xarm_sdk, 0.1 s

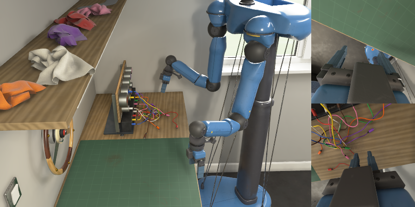R 363 -434 1006, 24 -8 -97, -33 -94 0, 27. L 441 384 982, 0 0 -100, 0 -100 0, 94. Base. Camera 891 1438 1958, -21 -85 -48, -97 26 -3
right.set_servo_cartesian([363.5, -433.7, 1005.8, -179.9, -14.7, -19.1])
right.set_gripper_position(244)
left.set_servo_cartesian([440.8, 384.1, 981.8, -179.8, 0.1, 0.0])
left.set_gripper_position(850)
base.move(0.0, 0.0, 0.0)

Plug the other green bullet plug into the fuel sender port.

right.set_servo_cartesian([361.7, -431.2, 1007.6, -180.0, -14.8, -19.1])
left.set_servo_cartesian([439.0, 386.3, 981.8, -180.0, 0.0, 0.0])
base.move(-16.5, 20.3, -0.1)
